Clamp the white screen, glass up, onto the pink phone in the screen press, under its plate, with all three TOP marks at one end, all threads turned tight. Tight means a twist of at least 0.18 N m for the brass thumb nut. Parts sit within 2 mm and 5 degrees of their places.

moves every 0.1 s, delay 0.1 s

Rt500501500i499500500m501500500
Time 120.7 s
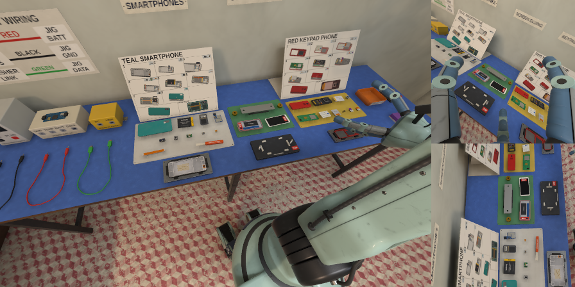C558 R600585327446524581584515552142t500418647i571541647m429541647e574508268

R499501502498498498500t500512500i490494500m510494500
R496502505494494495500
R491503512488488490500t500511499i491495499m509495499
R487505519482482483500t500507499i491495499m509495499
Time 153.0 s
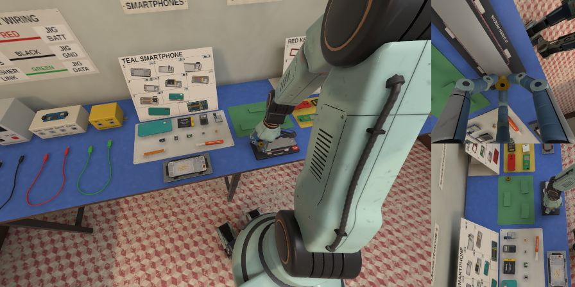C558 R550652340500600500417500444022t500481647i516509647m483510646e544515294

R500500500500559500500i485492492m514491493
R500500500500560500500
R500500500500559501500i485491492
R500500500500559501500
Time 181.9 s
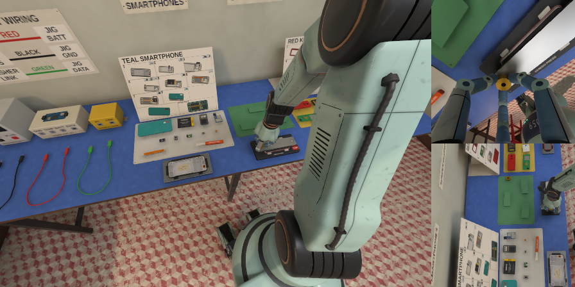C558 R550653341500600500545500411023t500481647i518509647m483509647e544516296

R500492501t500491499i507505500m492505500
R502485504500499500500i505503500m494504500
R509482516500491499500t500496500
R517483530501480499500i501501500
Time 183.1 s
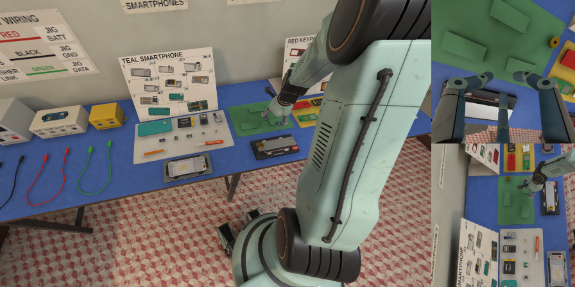C558 R569645375505596527598491514041t500472646i525514646m475514646e551520302

R523500541496451485500
R524500543490451487500
R523501543485452491500
R523503542481454494500
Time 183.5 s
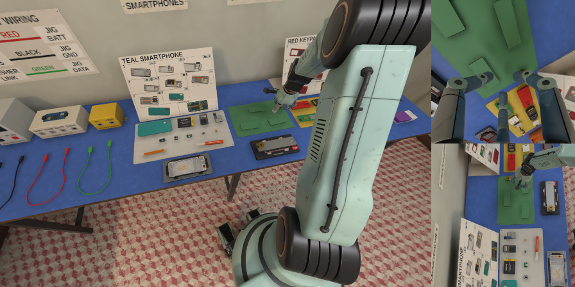C558 R579645393505596526559476577041t500472646i525514646m475514646e556529312

R520513537483464498500
R516524531486475501500
R509526517492487501500
R503520506
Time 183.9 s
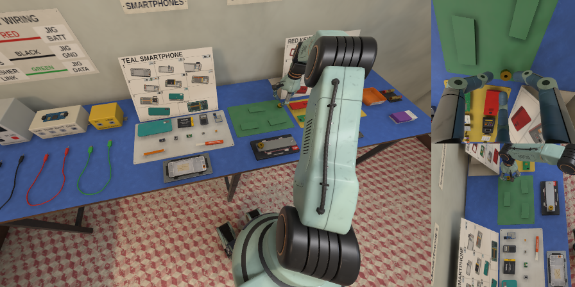C558 R587650408500600502508498600041t500472646i525514646m475514646e564554329

R500510501
hold
hold
hold
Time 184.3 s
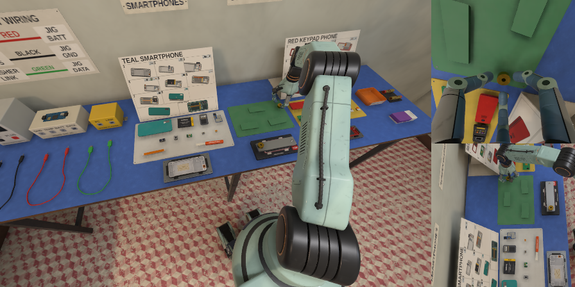C558 R588656409500600500505500600041t500472646i525514646m475514646e566560332

R500504500500501500500
R500508501500502500500
R500510501
R501509501500501500500
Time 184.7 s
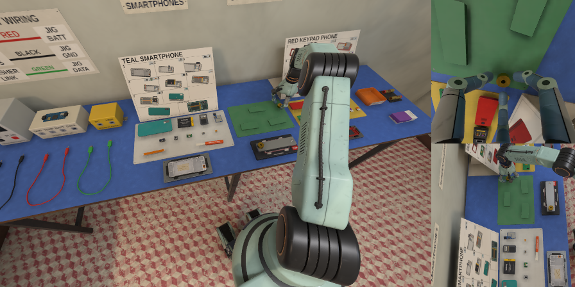C558 R588658409500600500506500600041t500472646i525514646m475514646e566561332

R500506501
hold
R500500500
hold
Rt500504500i496498500m503498500
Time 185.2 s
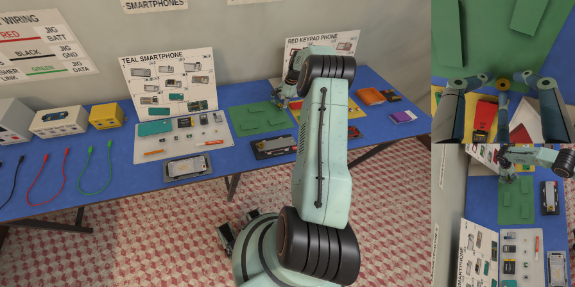C558 R588660410500600500507500600041t500472646i525514646m475514646e566563333

hold
R500500500500499500500t500504500m503498500
Rt500504500i496498500m503498500
R500500500500501500500t500504500i496498500m503498500
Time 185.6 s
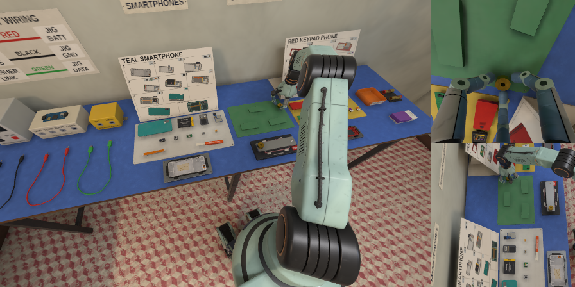C558 R588660410500600500506500600033t500476646i521512646m478513646e566563333

Rt500504500i496498500m503498500
R500498500t500504500i496498500m504498500
R500491500t500504500i496498500
R500482500500498500500t500499500i499499500m504498500
